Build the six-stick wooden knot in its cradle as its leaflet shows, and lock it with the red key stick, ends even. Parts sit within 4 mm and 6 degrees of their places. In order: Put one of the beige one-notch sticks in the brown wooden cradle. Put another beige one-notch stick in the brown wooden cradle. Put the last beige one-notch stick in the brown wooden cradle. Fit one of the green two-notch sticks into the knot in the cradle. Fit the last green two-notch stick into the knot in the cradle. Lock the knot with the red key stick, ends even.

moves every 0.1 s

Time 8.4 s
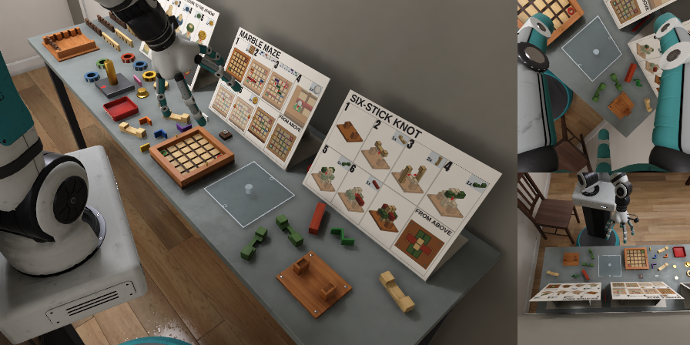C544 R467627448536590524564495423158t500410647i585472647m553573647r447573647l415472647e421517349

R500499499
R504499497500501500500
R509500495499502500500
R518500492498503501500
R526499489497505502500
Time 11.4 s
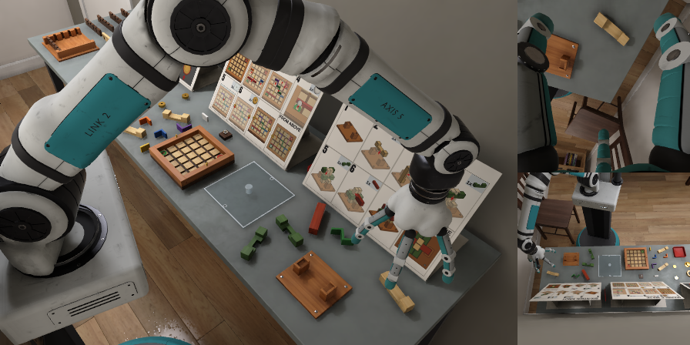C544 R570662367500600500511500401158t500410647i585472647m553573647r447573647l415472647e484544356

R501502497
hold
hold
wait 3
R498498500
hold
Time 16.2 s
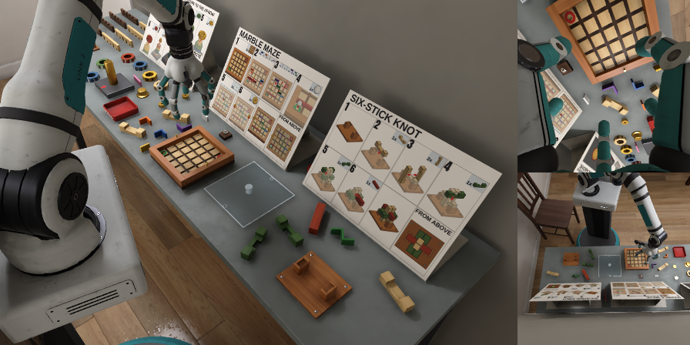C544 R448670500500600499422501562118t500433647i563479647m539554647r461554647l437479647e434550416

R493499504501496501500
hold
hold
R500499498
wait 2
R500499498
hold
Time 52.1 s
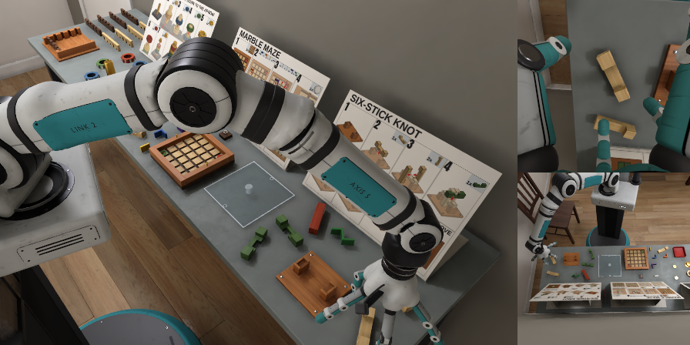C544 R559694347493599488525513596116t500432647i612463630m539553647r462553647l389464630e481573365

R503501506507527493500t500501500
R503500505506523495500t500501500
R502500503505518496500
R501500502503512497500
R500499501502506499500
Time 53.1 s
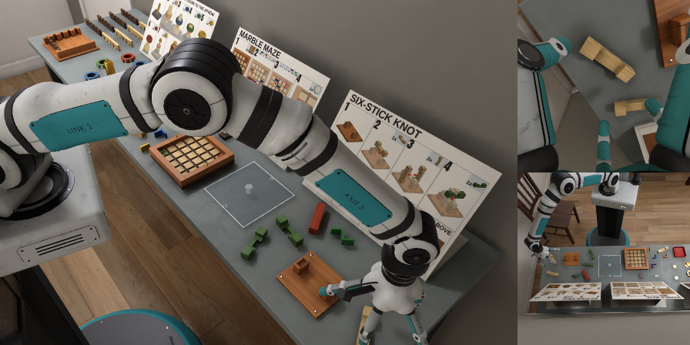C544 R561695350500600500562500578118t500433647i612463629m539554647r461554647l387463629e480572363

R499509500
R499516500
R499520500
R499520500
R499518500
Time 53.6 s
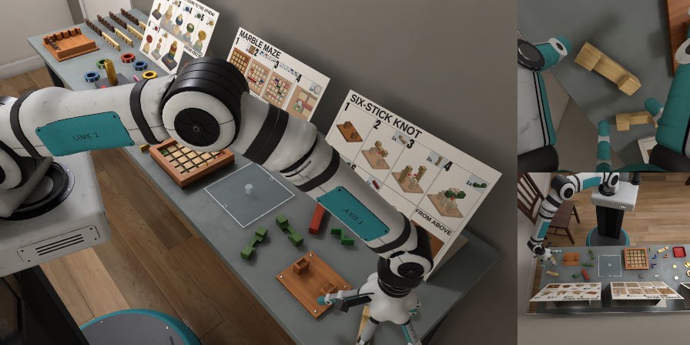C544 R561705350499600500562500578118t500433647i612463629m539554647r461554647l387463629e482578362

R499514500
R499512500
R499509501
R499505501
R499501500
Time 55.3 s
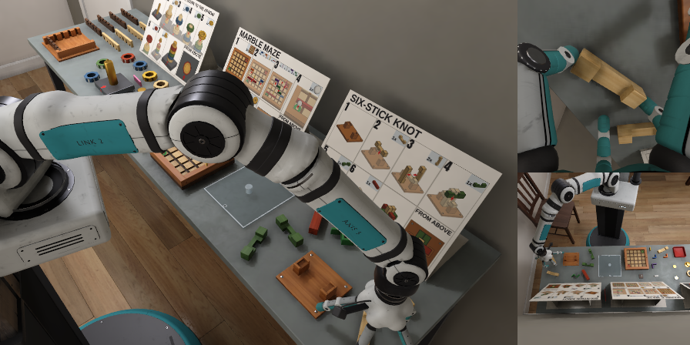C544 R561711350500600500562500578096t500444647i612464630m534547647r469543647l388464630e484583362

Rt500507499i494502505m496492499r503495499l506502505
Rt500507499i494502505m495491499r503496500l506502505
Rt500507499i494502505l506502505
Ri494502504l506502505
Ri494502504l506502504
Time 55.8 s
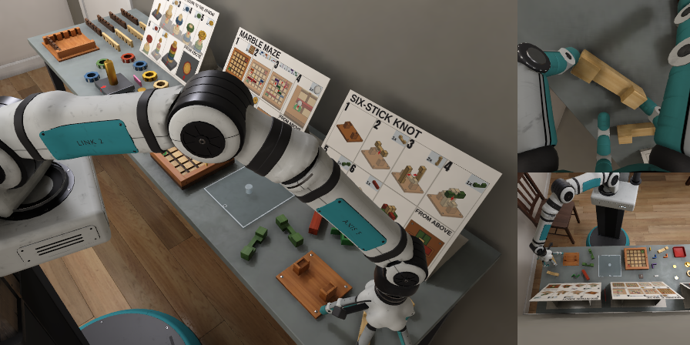C544 R561711350500600500562500578090t500445646i602467638m533547647r472538646l397467638e484583362

Ri494502504l506502504
R499498500i494502504
R499496500i493502504l505501503
R499492500i494502503l504501502
R499486500
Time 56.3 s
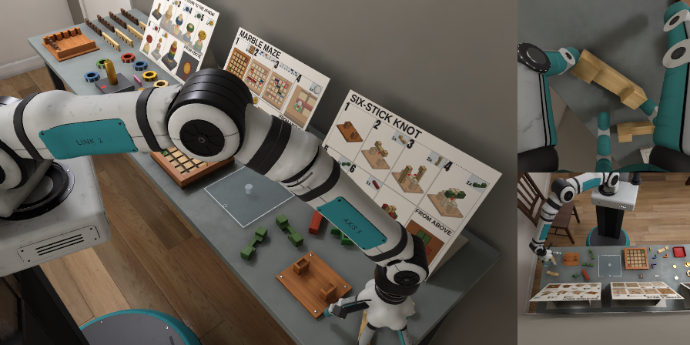C544 R561710350500600500562500578090t500445646i594469643m533547647r473538646l404469642e483582362

R498481502500499500500i496502502m496490499l502501501
R496476506500496500500l503501501
R493473512500491500500
R488473518500486500500l503501501
R483476525500480500500l503501501
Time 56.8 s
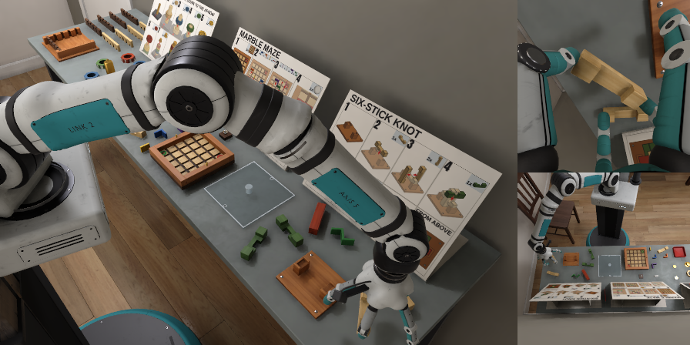C544 R559697355500600500552500586090t500445646i590471645m533547647r473538646l409470644e479570365

R478481532500474500500
R474486535500471500500
R473490536500470500500
R473494534500469501500
R474497531500470501500
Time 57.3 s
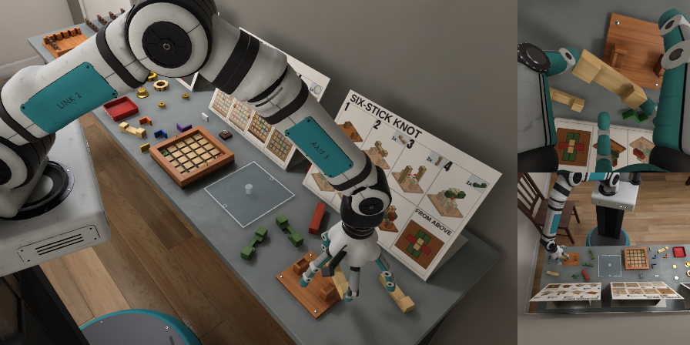C544 R547691371501600500505500600090t500445646i589471645m533547647r473538646l411471645e472556374

R477501526501474500500
R480506521501479500500
R486510514500486501500
R492511508500492501500
R495510503501496500500
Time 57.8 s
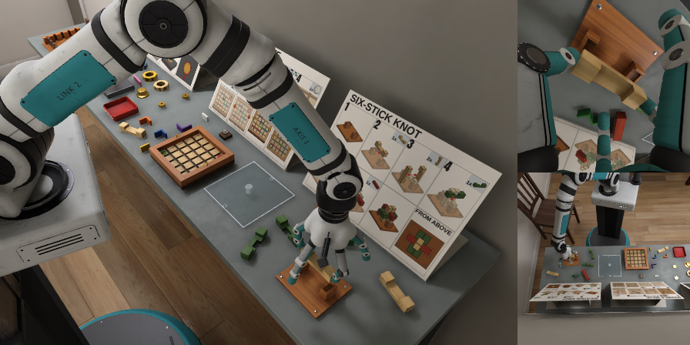C544 R536694383500600500465500594090t500445646i589471645m533547647r473538646l411471645e471554380

R497508501
R499505500
hold
hold
hold
R499500499
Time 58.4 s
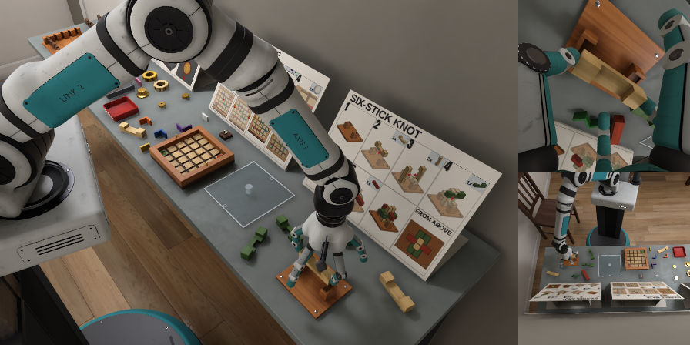C544 R536697384500600501464499593090t500445646i589471645m533547647r473538646l411471645e472555380

R499501498
R499503498499500500500
R498504498
R498505498
R498505497500499500500
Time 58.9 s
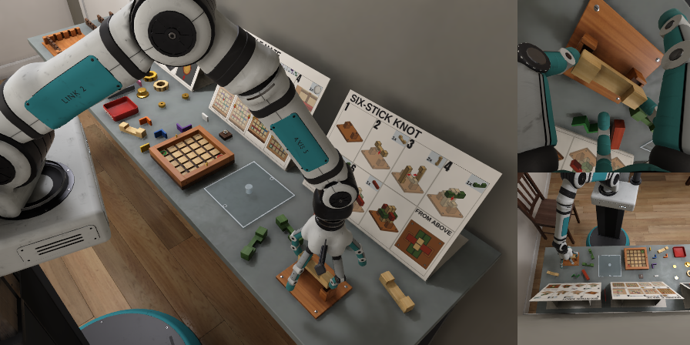C544 R536699383500600500464500593090t500445646i589471645m533547647r473538646l411471645e473557379

R499504497
R500502498
R500501499
R500501499
hold
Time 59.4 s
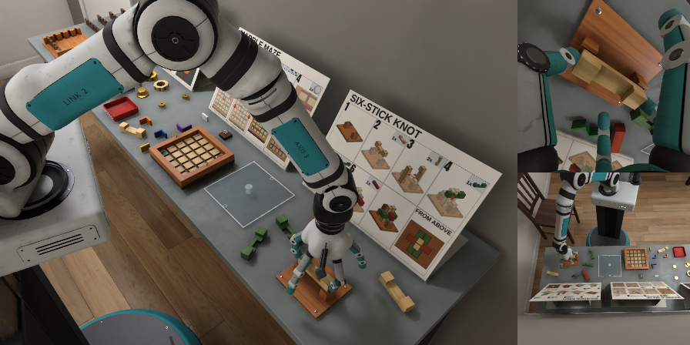C544 R536701382500600500463500593090t500445646i589471645m533547647r473538646l411471645e473558379

R499500501
hold
R497499500
hold
R499499498
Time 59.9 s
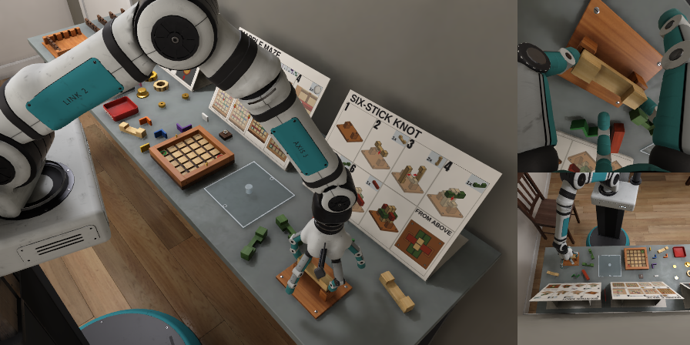C544 R535701382500600500463500593090t500445646i589471645m533547647r473538646l411471645e473558379

hold
R500500499
R500501500
R499502500
hold
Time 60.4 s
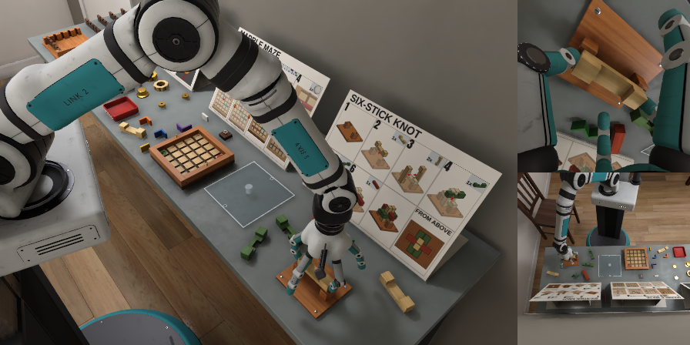C544 R536702382500600500463500593090t500445646i589471645m533547647r473538646l411471645e474558379

R499500500
hold
hold
R499500500
R499501500
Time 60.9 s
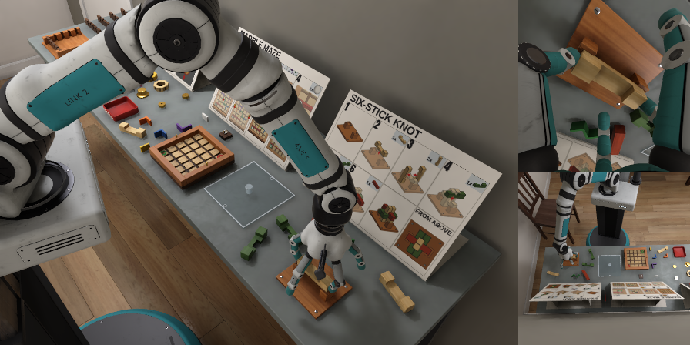C544 R536703382500600500463500593090t500445646i589471645m533547647r473538646l411471645e474559379

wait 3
Rt500503500m498495500
R499500499t500501500m500500501
Rt500499500m500501500r500501500
Rm501500500r499501500
Rt500499500m501500500r499502500
Rt500499500i502499499m501500500r498502500l498499499
Rt500495500i503499499m503504500r496505500l497499499
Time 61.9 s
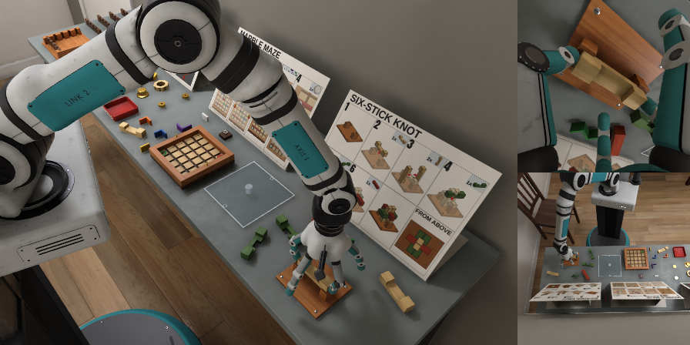C544 R536703382500600500463500593094t500443646i590471645m534549647r472539646l411471645e474559379

Rt500492500i512496493m505506500r492510501l487496493
Rt500490500i515495491m507508500r490514501l484495491
Ri513496492m505505499r492511500l485495490
Rt500497500i512496491m502502500l489496491
Ri508497493m500499500l495499496
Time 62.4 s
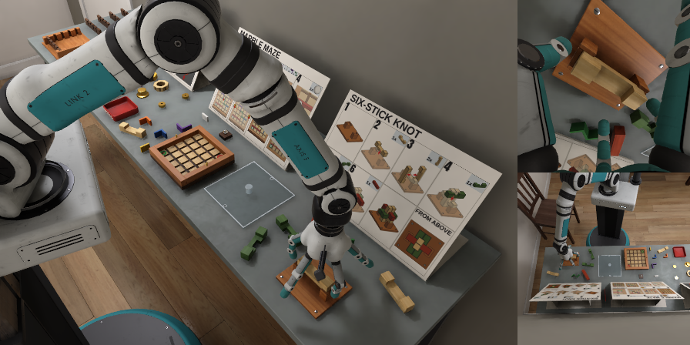C544 R536703382500600500463500593119t500433647i607466635m541556647r461553647l394465635e474559379

R500497500m499498500l497499497
R500493500i503499497
R499487500i503499497m499499500l495498495
R498481499
R499478499i503499497
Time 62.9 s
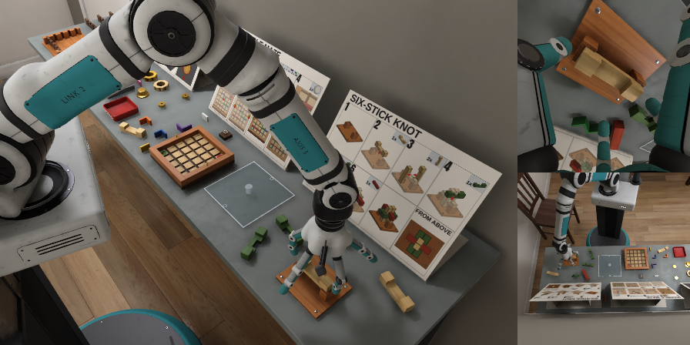C544 R536699382500600500463500593118t500433647i611464631m540555647r461554646l390464631e472556379

R499481500
R499488500
R499495500
hold
hold
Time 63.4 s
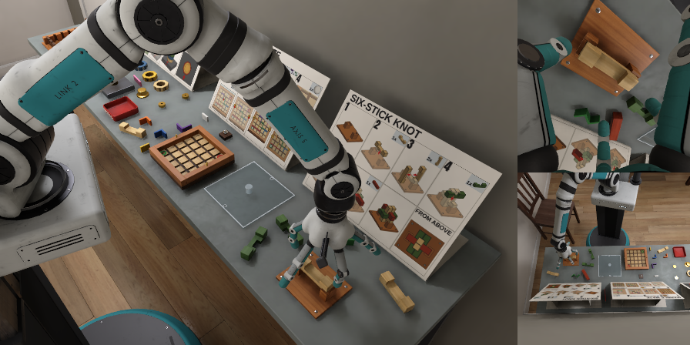C544 R536693382500600500463500593118t500433647i611464631m540554647r461554646l387463629e469552379

Rt500499500i501500499m500501500r499501500l501501501
Rt500493501i495502504m504505501r496506501l507503506
Rt500488502i485505511m509512501r491512502l517506513
Rt500484501i479507513m511516500r489516500l523507515
Rt500485499i482506509m509513499r491513499l521506512
Rt500490499
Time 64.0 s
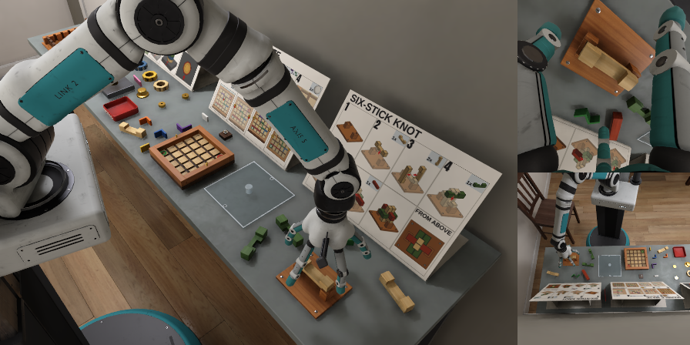C544 R536693382500600500463500593151t500418648i591471645m550568647r451568648l405469642e469552379

Rt500494499l506502503
hold
hold
R501498499499500500500t500504500i497501500m498497500r502497500l504501500
R503496498498499500500t500508500i494502500m496494500r504494500l507502500
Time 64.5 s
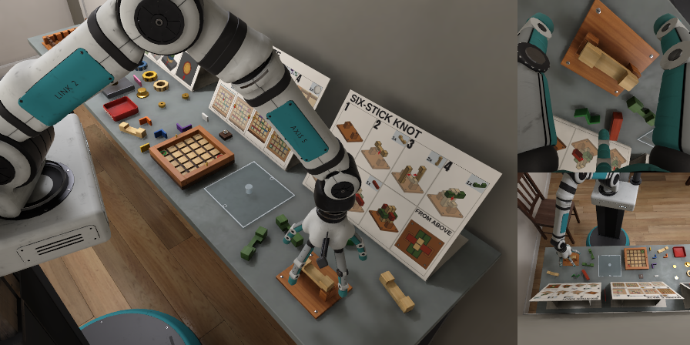C544 R536692382500600499463501593158t500411647i584473647m552572647r448572647l415472647e469552379

R506495498497499500500t500511500i491503500m494492500r506492500l509503500
R508494498497499499500t500510500i490503500m494492500r506491500l509503500
R510494497495498498500t500508500i490503500m494492500r506491500l510503500
R513493496494498498500t500506500i490503500m494491500r506491500l510504500
R514493496494498499500t500505500i490503500m494491500r506491500l510504500
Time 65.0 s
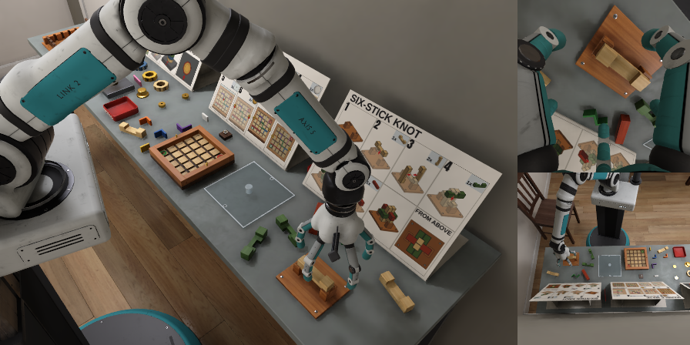C544 R540690381502600492461508592134t500425647i571477647m544561647r456560647l429476647e470553381

R515493495493498498500t500505500i489503500m494491500r507491500l510504500
R515494495492499498500t500506500i489503500m493491500r507491500l510503500
R515495495492499498500t500507500i489504500m493491500r507491500l510503500
R515496495493499497500t500508500i489504500m493491500r507491500l511503500
R515497494493499497500t500508500i489504500m493491500r507491500l511503500
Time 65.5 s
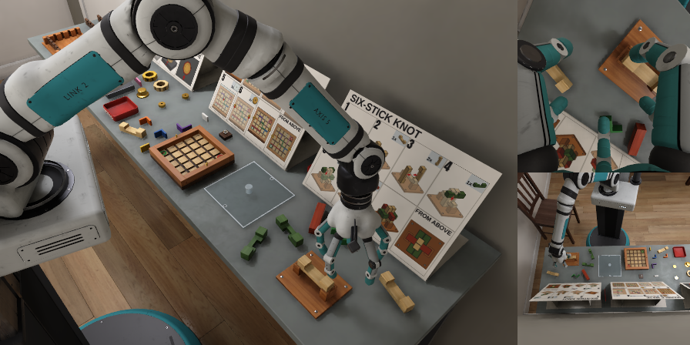C544 R550687378506597478459522588102t500435647i554483647m533546647r467546647l445482647e472557383

R515497494492499498500t500509500i489504500m493491500r507490500l511504500
R516497494492499497500t500509500i489504500m493490500r507490500l511504500
R515498494492499497500t500509500i495501500m497495500r503496500l505502500
R515498494491499497500t500509500i495501500m497495500r503496500l505502500
R515499494491499496500t500510500i497501500l504501500
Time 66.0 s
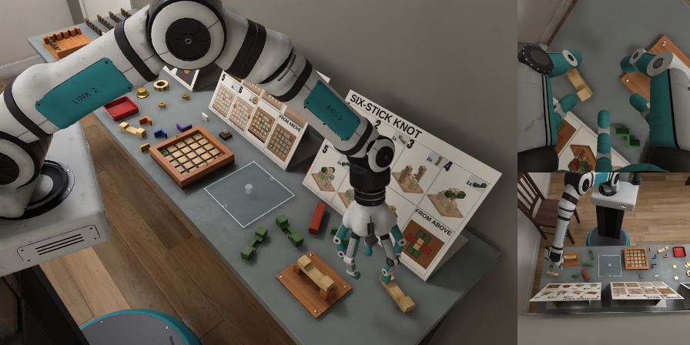C544 R559686374510593464459537583076t500449647i542486647m526535647r475535647l457486647e475562386

R515500494492500496500t500506500
R515501494492500496500t500506500
R515501494492500496500t500504499i495502499m497496499r503496499l506502499
R515501493492500495500i499500500m500500499r500499500l501500500
R515501493491500495500
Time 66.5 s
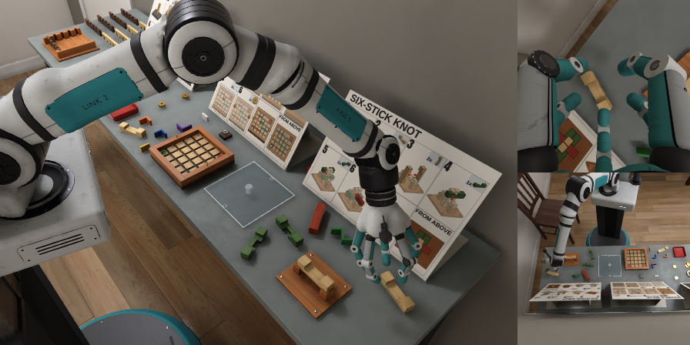C544 R568686370517585450462553576064t500458647i537488646m523532646r477532646l463488647e479570389

R515502493492499495500i502499500m501502500r499502500
R514503493492499495500r499501500
R514503493492500495500
R514504493492500494500
R514505493492500494500
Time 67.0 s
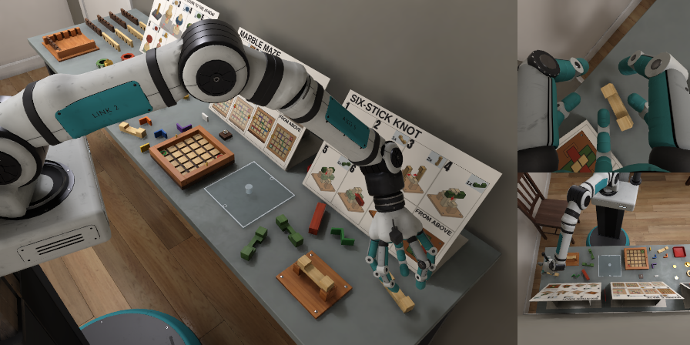C544 R577688366525574438467567567066t500459646i539487646m524533646r476533647l462487647e482579391

R513505493493500494500
R511504494494500495500
R508503495495500496500
R505503497497500497500
R503502498498500498500
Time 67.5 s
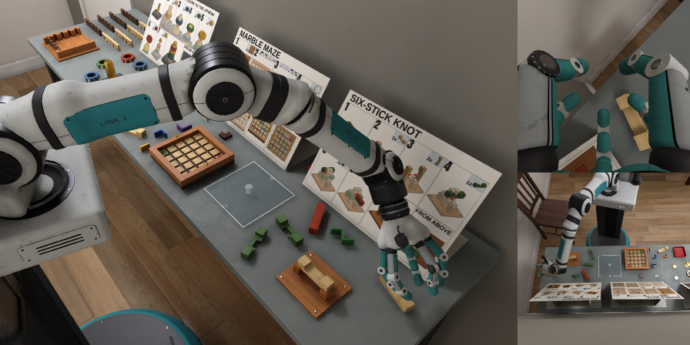C544 R583691364530566431473576560066t500459646i539487646m524533646r476533647l462487647e484588392

hold
R500499499
hold
hold
R499504500
R499509500
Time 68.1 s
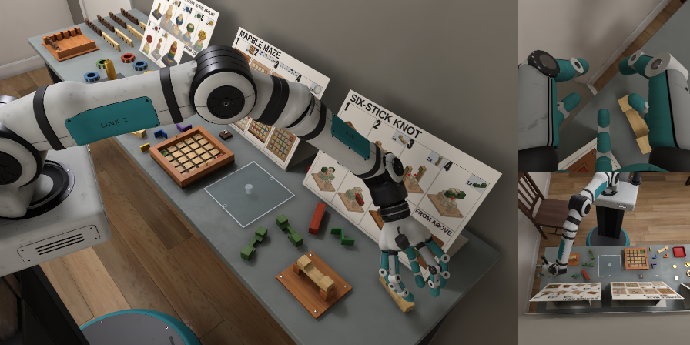C544 R584692363531565430474576559066t500459646i539487646m524533646r476533647l462487647e485590392

R499516500
R499520500500499499500
R499522500
R499519500
R499516500
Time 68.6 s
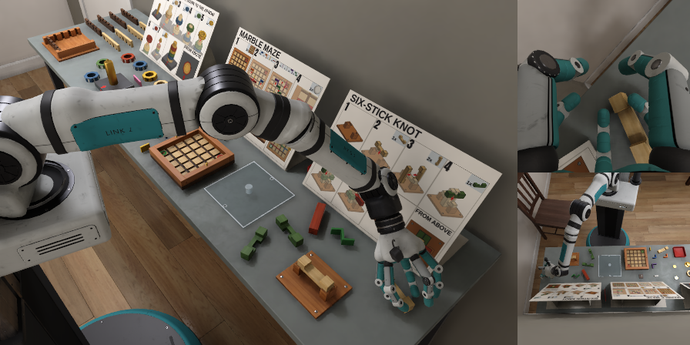C544 R584702363531564430474577559066t500459646i539487646m524533646r476533647l462487647e486598392

R499513499
R499508499
R499505499
R500502500
R499500500
